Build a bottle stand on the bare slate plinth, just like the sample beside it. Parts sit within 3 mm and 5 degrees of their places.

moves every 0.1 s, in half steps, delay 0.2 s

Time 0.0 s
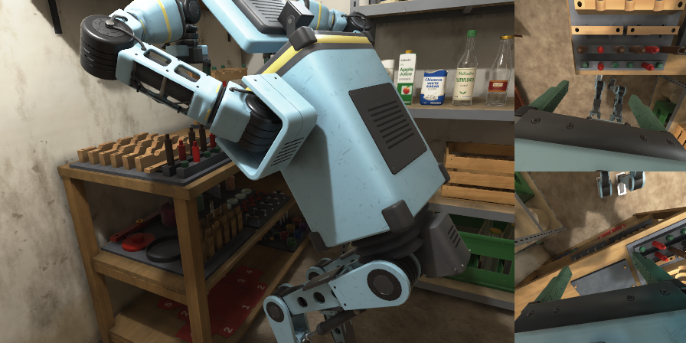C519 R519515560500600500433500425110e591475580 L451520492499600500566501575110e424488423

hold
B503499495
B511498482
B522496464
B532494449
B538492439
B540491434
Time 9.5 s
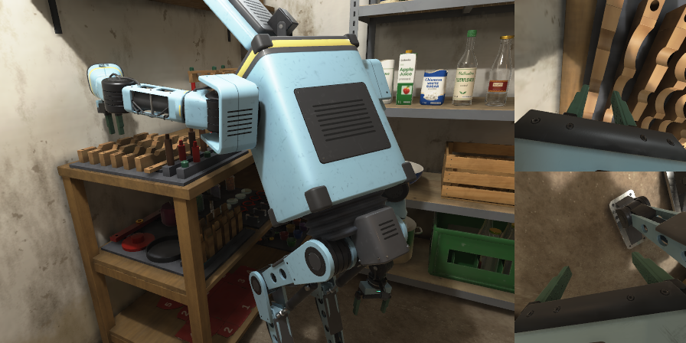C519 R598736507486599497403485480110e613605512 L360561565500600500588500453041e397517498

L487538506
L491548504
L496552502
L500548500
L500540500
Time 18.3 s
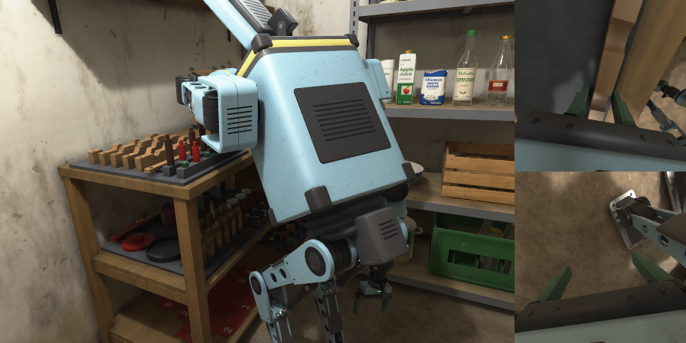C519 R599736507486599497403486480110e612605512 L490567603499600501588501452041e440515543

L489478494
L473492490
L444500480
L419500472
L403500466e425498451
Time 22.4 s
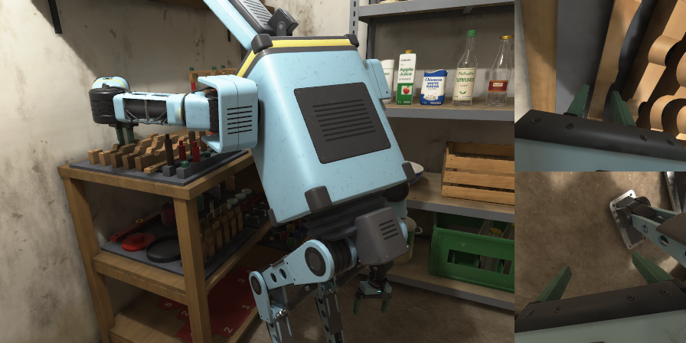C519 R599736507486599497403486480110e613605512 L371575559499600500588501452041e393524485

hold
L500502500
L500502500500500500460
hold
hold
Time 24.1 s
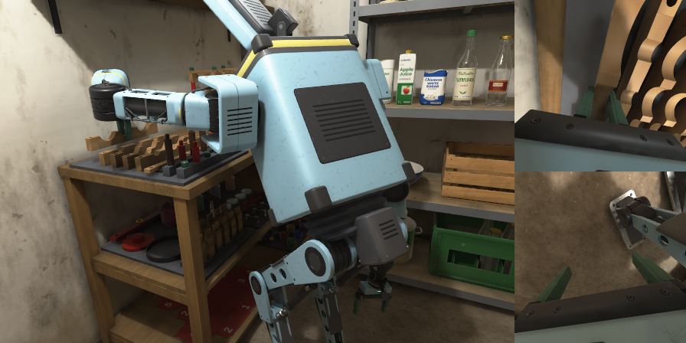C519 R599736507486599497403486480110e613605512 L372563560499600500588501452024e393519487

L583498556e513496542
L590500562e517496552
L594498565e522494556
L594500565e526494561
L593500563e529496564
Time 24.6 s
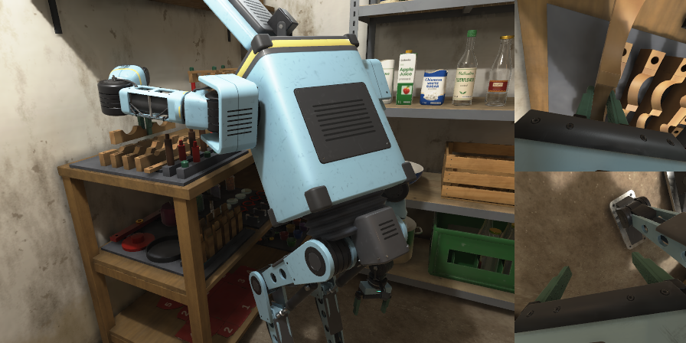C519 R599736507486599497403486480110e613605512 L392563574499600500588501452024e397518499

L593498563e534496564
L593498563e539496566
L593498563e545496568
L593500563e552496569
L593500563e558496568
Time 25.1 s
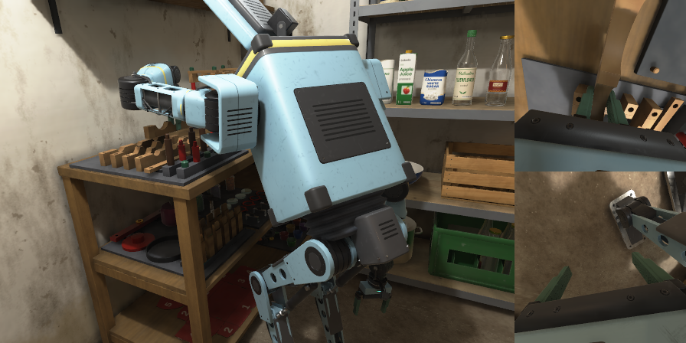C519 R599736507486599497403486480110e613605512 L420563593499600500588501452024e407517517

L593500563e564496567
L591498564e570498567
L590498562e578498563
L583500556502502499500e579498556
L574500550
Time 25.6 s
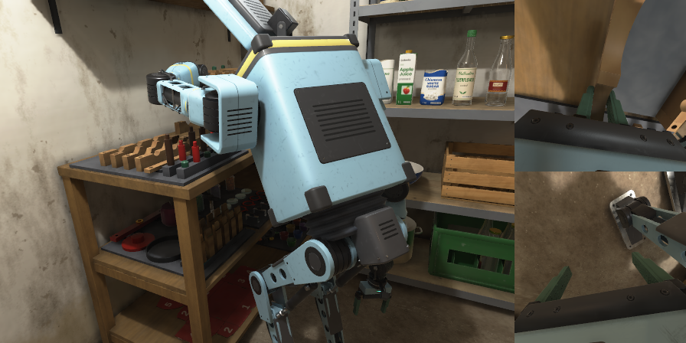C519 R599736507486599497403486480110e613605512 L445563610499600500588501452024e426516535

L557502538
L541504527500500500500
L523514516
L510522508
L501522502
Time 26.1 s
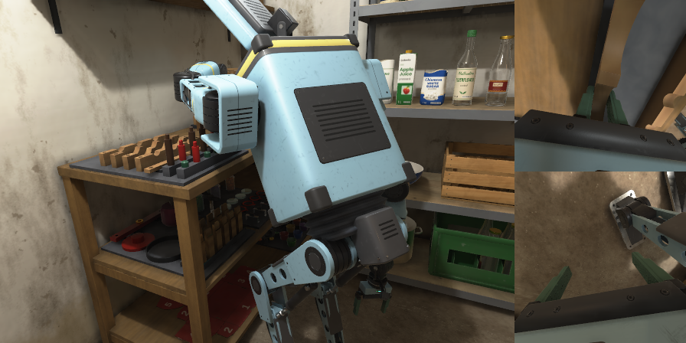C519 R599736507486599497403486480110e613605512 L459564619499600500588501452024e441517544

L500514500
hold
L500502500
hold
hold
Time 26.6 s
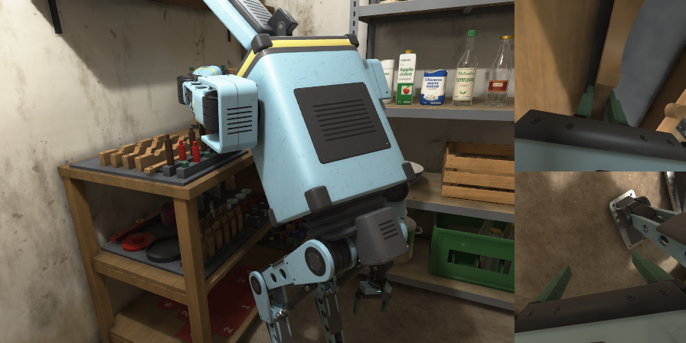C519 R599736507486599497403486480110e613605512 L459568619499600500588501452024e441519544

hold
L500504500
L498510501500498500500
L498512501
L498508501
L501506502
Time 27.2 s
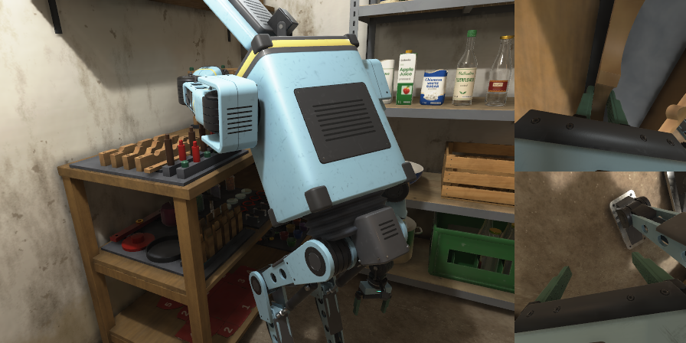C519 R599736507486599497403486480110e613605512 L459570619499600500588501453024e441520544

L500506500
L502504499
L500504500
L500504500
L500506500
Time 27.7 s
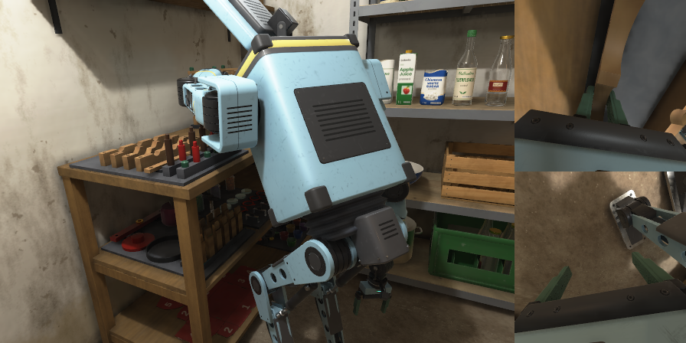C519 R599736507486599497403486480110e613605512 L459572619499600500588501452024e441521544

L500508500
L500508500
L500510500
L500510500
L499508498
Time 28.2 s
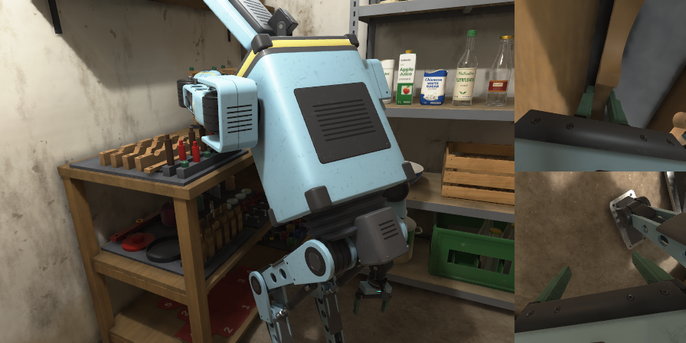C519 R599736507486599497403486480110e613605512 L459574620499600500588501452024e441522544

L500506500
hold
hold
L500504500500500500517
hold
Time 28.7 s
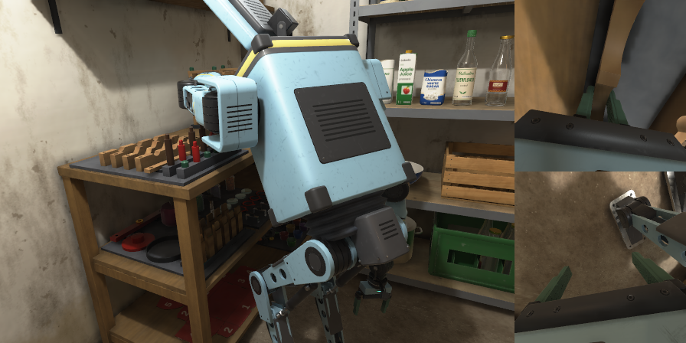C519 R599736507486599497403486480110e613605512 L459575619499600500588501452024e441523544

hold
hold
L500494500
L500488500
L500470500
